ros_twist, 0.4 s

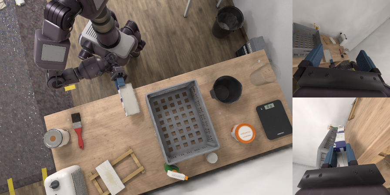R 386 -358 958, 71 -70 2, -35 -38 -86, 27. L 447 -14 1437, 26 -96 -7, -87 -27 41, 94. Camera 633 -509 2096, -6 14 -99, 89 46 1

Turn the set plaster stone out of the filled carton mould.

right_twist: {linear: {x: -0.003, y: -0.002, z: 0.006}, angular: {x: -0.71, y: 0.72, z: -0.03}}
right_gripper: {position: 0.019}
left_twist: {linear: {x: 0.000, y: 0.000, z: 0.000}, angular: {x: 0.00, y: 0.00, z: 0.00}}
left_gripper: {position: 0.094}
